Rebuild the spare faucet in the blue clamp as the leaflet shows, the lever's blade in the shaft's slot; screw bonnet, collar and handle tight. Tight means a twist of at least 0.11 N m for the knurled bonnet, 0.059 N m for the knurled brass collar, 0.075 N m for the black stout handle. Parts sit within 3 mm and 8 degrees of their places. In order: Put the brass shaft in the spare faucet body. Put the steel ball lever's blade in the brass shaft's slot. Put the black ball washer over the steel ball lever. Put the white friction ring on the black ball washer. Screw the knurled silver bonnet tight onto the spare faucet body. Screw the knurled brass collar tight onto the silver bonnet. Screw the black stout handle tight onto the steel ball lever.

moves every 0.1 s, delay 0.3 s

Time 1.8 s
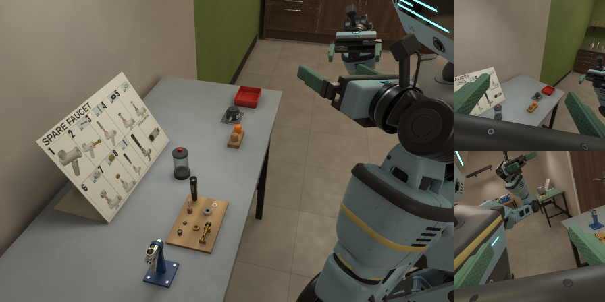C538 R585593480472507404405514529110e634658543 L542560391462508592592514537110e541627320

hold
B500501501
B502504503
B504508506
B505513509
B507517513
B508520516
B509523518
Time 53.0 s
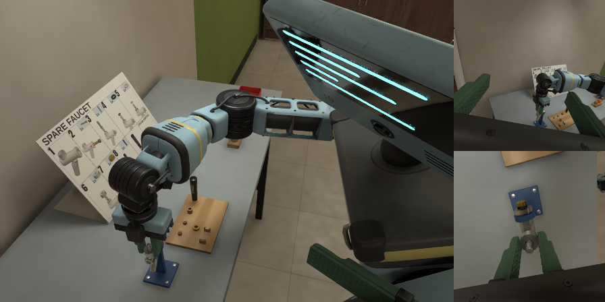C538 R457661369500600500597500476025e504608431 L507560289428508569570514570110e535627224

hold
hold
R500502500500496500500
R500501500500478500500
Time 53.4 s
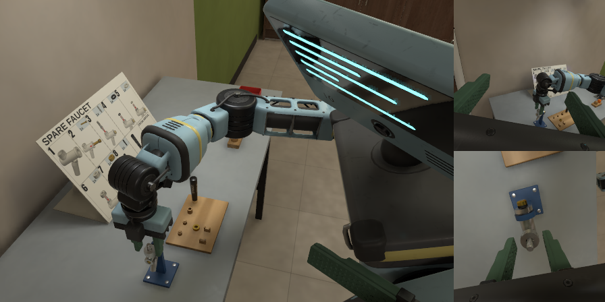C538 R457660369500600500597500475036e504608431 L508560289428508569570514570110e535627224

R500501500500458500500
R500500500500448500500
R500500500500446500500
R500500500500446500500
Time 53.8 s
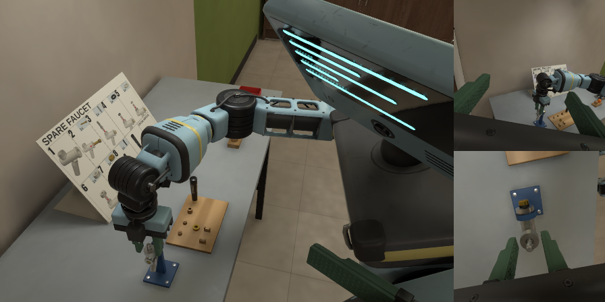C538 R457661369500600500599500489034e504608431 L507560289428508569570514570110e535627225

R500501500500445500500
R500500500500445500500
R500500500500446500500
R500500500500446500500
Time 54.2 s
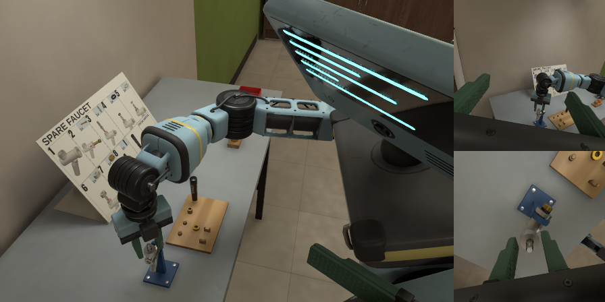C538 R457661369500600500578500562034e504608431 L507560289428508569570514570110e535627224

R500501500500446500500
R500500500500446500500
R500500500500445500500
R500500500500445500500
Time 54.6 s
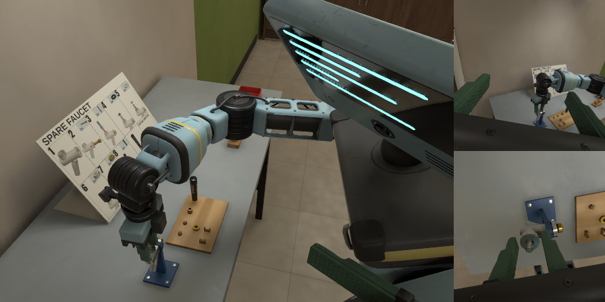C538 R457661369501600500509500600034e503609431 L507560289428508569570514570110e535627224

R500500500499446500500
R500500500499446500500
R500500501500446500500
R500500500500445500500
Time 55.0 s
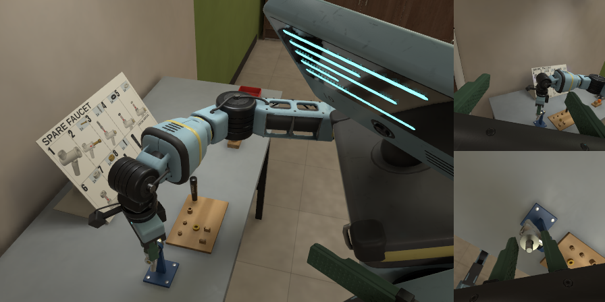C538 R457661369500600501434500575034e503609431 L507560289428508569570514570110e535627224

R500500500500445500500
R500501500500446500500
R500501500500446500500
R500500500500445500500
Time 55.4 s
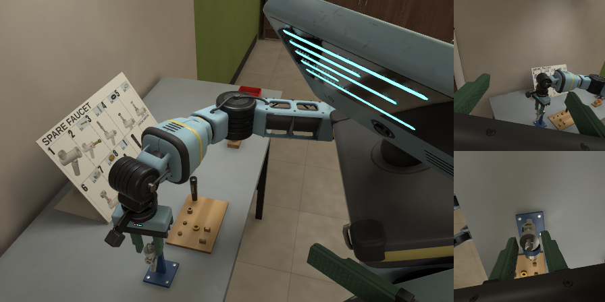C538 R457661369500600500400500504034e504609431 L507560289428508569570514570110e535627224

R500500500500445500500
R500500500500446500500
R500500500500446499500
R500500500500446499500
